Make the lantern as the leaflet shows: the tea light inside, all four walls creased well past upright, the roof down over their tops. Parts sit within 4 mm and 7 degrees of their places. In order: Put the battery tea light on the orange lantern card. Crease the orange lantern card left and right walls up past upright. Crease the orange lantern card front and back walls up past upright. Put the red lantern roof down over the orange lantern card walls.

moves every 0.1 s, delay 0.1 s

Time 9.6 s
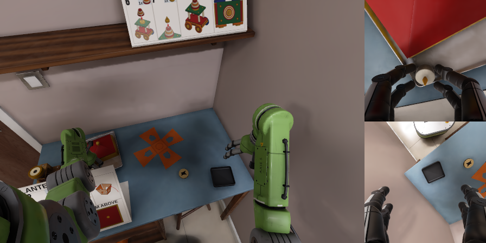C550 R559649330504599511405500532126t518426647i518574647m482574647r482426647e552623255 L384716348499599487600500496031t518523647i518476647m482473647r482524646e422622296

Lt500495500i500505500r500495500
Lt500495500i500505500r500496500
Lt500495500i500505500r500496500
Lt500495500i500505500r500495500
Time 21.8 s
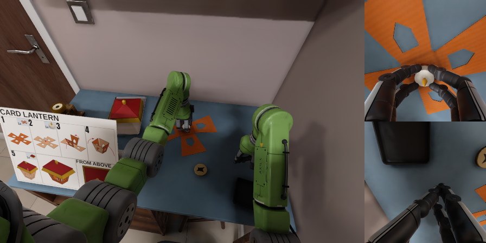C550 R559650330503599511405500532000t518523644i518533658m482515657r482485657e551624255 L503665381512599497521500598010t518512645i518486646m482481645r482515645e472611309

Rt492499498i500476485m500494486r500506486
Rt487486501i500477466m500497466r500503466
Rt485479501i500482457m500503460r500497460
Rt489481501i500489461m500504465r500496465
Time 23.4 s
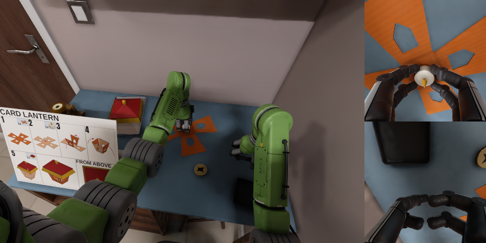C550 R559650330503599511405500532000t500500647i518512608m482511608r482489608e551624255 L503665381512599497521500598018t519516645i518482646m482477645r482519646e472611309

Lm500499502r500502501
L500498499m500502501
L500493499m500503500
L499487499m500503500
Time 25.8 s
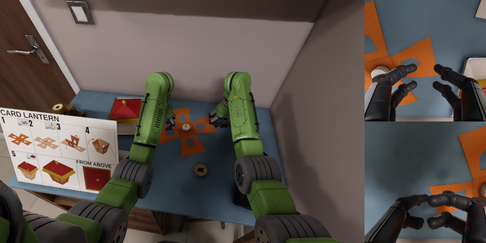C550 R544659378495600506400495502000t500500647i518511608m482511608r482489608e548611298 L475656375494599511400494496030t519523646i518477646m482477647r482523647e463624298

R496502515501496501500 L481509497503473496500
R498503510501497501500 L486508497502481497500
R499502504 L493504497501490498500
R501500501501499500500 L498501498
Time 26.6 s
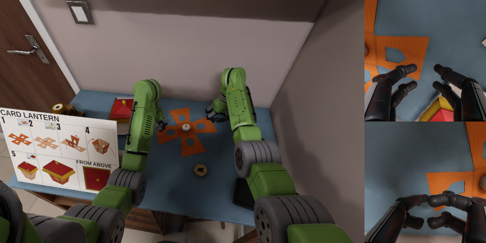C550 R541661386493600506400494495000t500500647i518511608m482511608r482489608e547605305 L466661374495599513410502456030t519523646i518477646m482477647r482523647e459629295

Lt500497501i500501501m500501501
Lt500482502i500505503m500500505r500496504
Lt500461498i500504508m500509507r500491507
Lt500446487i500511508m500512507r500489507
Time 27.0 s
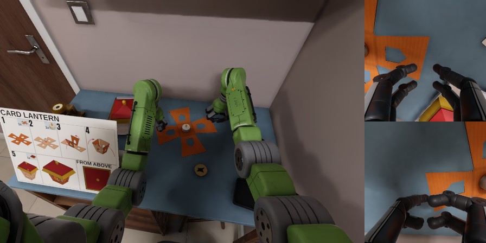C550 R541661386493600506400494495000t500500647i518511608m482511608r482489608e548605304 L466661374495599513410502456024t519518648i518478647m482477648r482523648e459629295

Lt500453481i500511505r500490504
Lt500471484i500511501
Lt500481488i500516499m500505500r500495500
Lt499492494i500511499m500504499r500496499
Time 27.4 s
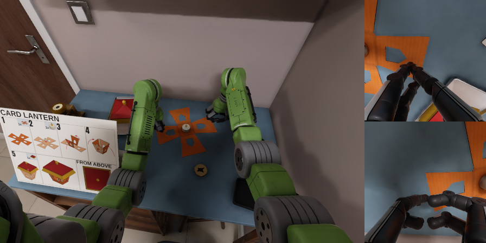C550 R541661386493600506400494495000t500500647i518511608m482511608r482489608e548605304 L466661374495599513410502456000t519478644i518469657m482487655r482513655e459629295

Lt496498497i500524491m500512490r500488490
Lt488509500i500525474m500508476r500495476
Lt484521502i500521458m500500461r500502460
Lt486523503i500514460m500495461r500504464
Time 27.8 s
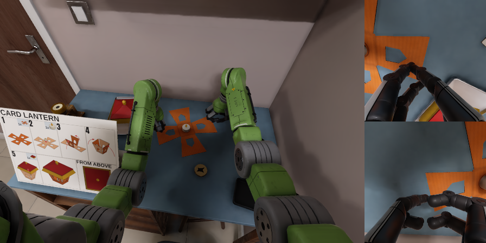C550 R541661386493600506400494495000t500500647i518511608m482511608r482489608e548605304 L466661374495599513410502456000t515481645i518474653m482494648r482506648e459629295

Lt494513501m500495476r500503474
Lt497505499i500496488r500502491
Lm500497496r500503497
Lt499501500i500499496r500502498
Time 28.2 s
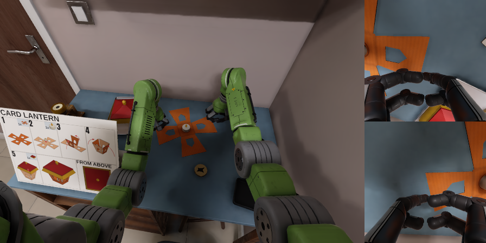C550 R541661386493600506400494495000t500500647i518511608m482511608r482489608e548605304 L466661374495599513410502456000t501500646i518489613m482490611r482509610e459629295

R500503499 L500503499t500499500
R499511499 L499511500501500500500m500500499
R498515498 L499514500t500499500i500501500
R499513498500501501500e500497501 L500513499t500500501i500501499e500504499
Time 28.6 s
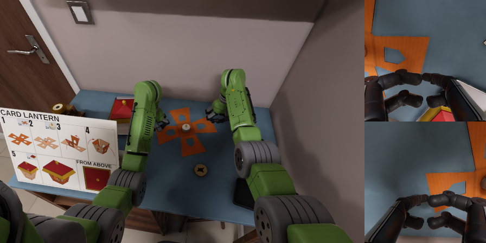C550 R541663386493600506400494495000t500500647i518511608m482511608r482489608e547605305 L466663374495599514410502456000t501500646i518488609m482489609r482511608e459630294

R500509498 L500508499e500505499
R501505498 L500505499
R500503498 L500503498
hold
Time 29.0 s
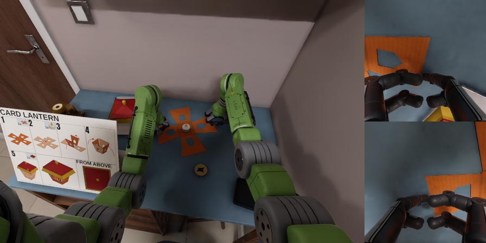C550 R541666386493600506400493496000t500500646i518511608m482511608r482489608e548605304 L466666374495599514410502456000t500500646i518489608m482489608r482511608e458631293

hold
Lt500500501
hold
R498502498 L502502500
R495501498t501499501 L505502502
R492501497 L508502502
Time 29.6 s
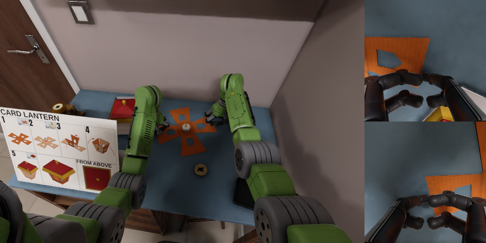C550 R541667386493600506400493496000t500500646i518511608m482511608r482489608e547605305 L466667374495599515410502456000t499500647i518489608m482489608r482511608e459631294

R492502497t501499501 L508502501t501500501
R494499497 L507499500500500500500
R496494497500500499500 L505494499
R496487497 L504487499t502499500
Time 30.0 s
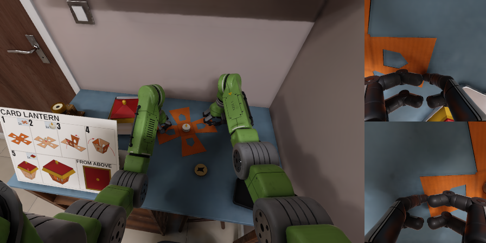C550 R538666385493600506400493496000t500498647i518511608m482511608r482489608e546606304 L469666375495599515410502456000t499502648i518489608m482489608r482511608e460631294

R496478497500500499500t500503499 L503479499
R494473497500500498500t500505499 L505473500
R491471496501500498500t500506498 L509471501500500499500t501496498
R488474495501500498500t500506498 L511473501t501495497
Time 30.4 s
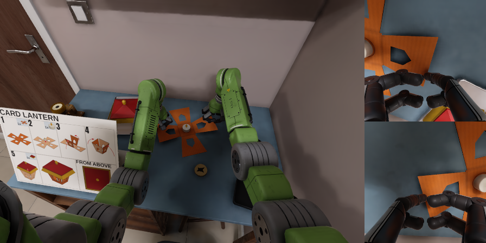C550 R537659385495600507400496496000t500496648i518511608m482511608r482489608e545604303 L470659375495599515410502456000t500504649i518489608m482489608r482511608e461628296

R487478495500499498500 L512478502500500499500t501494497
R489485497t501506498 L510485501t501493497
R495494498 Lt500493497
R502504499t501505498 L499503498
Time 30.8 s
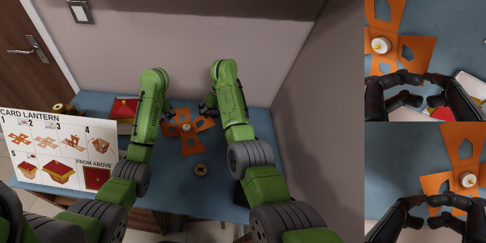C550 R533650384498600508400498496000t500498648i518511608m482511608r482489608e542602303 L474650376496599515411503455000t501502647i518489608m482489608r482511608e463623300

R508513501499500502500t501505497 L493512497t500494498
R511520502t501505497 L489520496t501494498
R513524502499500502500t501506497 L488525496500500500500
R512526502500500503500 L489526496
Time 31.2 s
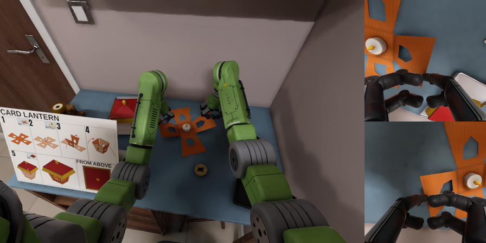C550 R536654385497600507400497496000t500499647i518511608m482511608r482489608e544603304 L471654376496599515411503455000t500500647i518489608m482489608r482511608e461626298

R509525501500500503500 L491524496500500501500
R506519500 L495519497
R502511499 L499512498
R500505498 L500505498t501499499
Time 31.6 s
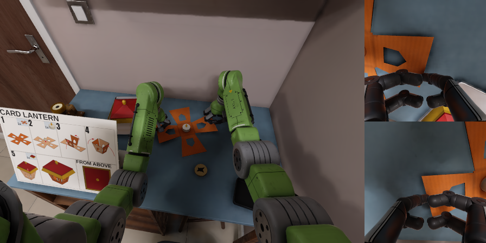C550 R540664385494600506400494496000t501503646i518511608m482511608r482489608e546605304 L468664374495599514411502455000t500497646i518489608m482489608r482511608e459630294

Rt500501500 Lt500499500
Rt499500500 Lt501500500
Lt500500501
Rt500499500
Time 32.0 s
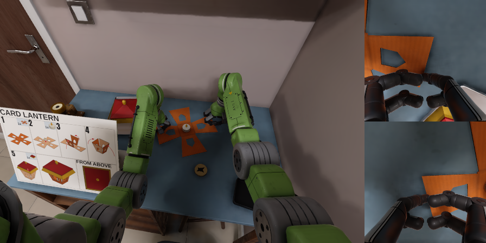C550 R540666385494600506400494496000t501503646i518511608m482511608r482489608e547605304 L468666374495599515411502455000t501497646i518489608m482489608r482511608e459631294

Rt500499500 Lt500501500
Rt500498501 Lt500502500
R501498498 Lt499502500
R501498497
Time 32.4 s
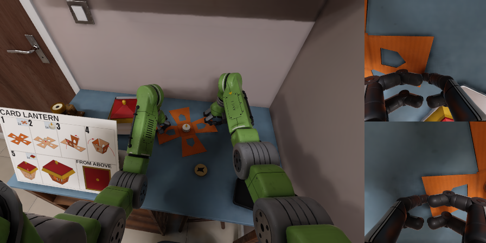C550 R539666385494600506400494496000t500502646i518511608m482511608r482489608e547605304 L468666374495599515410502455000t501498646i518489608m482489608r482511608e459631293

hold
hold
hold
R496499498 L504499500
R493498497 L507498500
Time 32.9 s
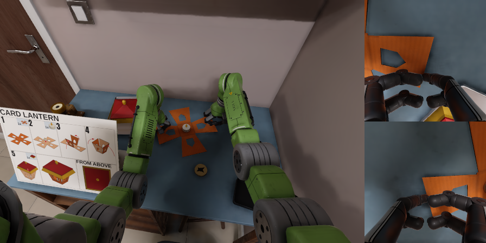C550 R540666385494600506400494496000t500500647i518511608m482511608r482489608e547606303 L468666374495599515410502455000t500500646i518489608m482489608r482511608e459631294

R493496498500497501500 L506496494500498500500
R495494500500494501500 L504494487500494500500
R496495501500489500500 L503496476500489500500t501496499
R496498502500486500500t501505498 L502498469500486499500
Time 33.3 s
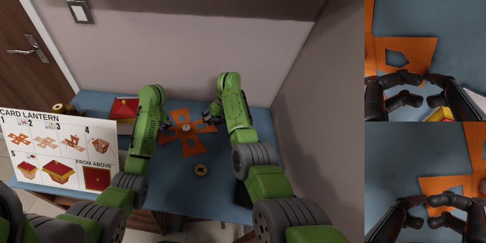C550 R537664385493600506401494492000t500497648i518511608m482511608r482489608e546605304 L469665372494599514412502452000t499503648i518489608m482489608r482511608e460631292

R494499502500484501500 L503499465500484499500t501495498
R493498502500485501500t501506498 L505499467500484500500t501495498
R493499500500488500500t501505498 L505500474499487500500
R494498499500491500500 L505498482499491500500
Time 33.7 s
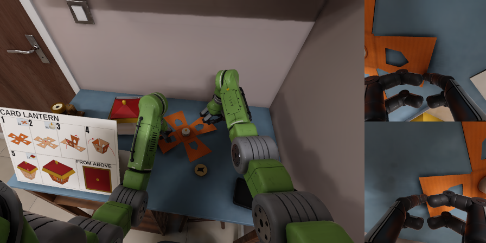C550 R535664386492600504405493471000t500498648i518511608m482511608r482489608e545601307 L471664359491599514425503434000t500501647i518489608m482489608r482511608e460636283

R493488497t501505497 L506488492t501495498
R492478494500498500500t501506497 L508478500
R492475493500496501500 L508473504499498498500
R491476492500492501500 L508474504497497495500t502492497
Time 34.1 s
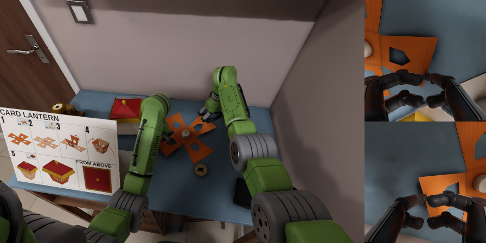C550 R533659386492600504407494463000t500497648i518511608m482511608r482489608e544600306 L473660355490599512430502429000t500503648i518489608m482489608r482511608e461633281

R490479491499489501500t501509496 L509477506497497494500t502491497
R488481491499487501500 L511480508496496493500t502492497
R486484490499487502500 L513482509496496493500t502492497
R484486488499487502500t500506498 L515484510496496493500
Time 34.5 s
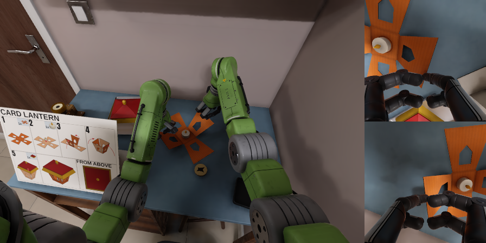C550 R529649384490599503414493449000t500501646i518511608m482511608r482489608e542598306 L476650358497600508434504425000t500501647i518489608m482489608r482511608e461621286

R483489487499487501500 L516487511497496493500
R484491487499487501500 L517490511497496493500
R485493488499488502500t500499501 L516493510496497494500
R486494489499490501500e497500499 L515494510496497495500t501499500e503486514
